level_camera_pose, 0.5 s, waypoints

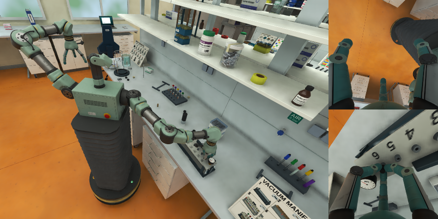R 392 886 579, 9 100 -4, 55 -2 83, 7, tips 0 -12 145, 8 6 144, -10 7 144. L -656 538 1159, 0 100 0, 100 0 -9, 142, tips 0 82 147, 71 -41 147, -71 -41 147. Base. Camera 1903, 7 64 76, 99 -11 0
R598722395509600496555498583007t500500500i500500500m500500500 L336635540500600500600500491142t500500500i500500500m500500500 B500500500

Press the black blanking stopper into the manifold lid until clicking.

R598720395508600497556498583009t500499500i500500499m499500500 L337634540
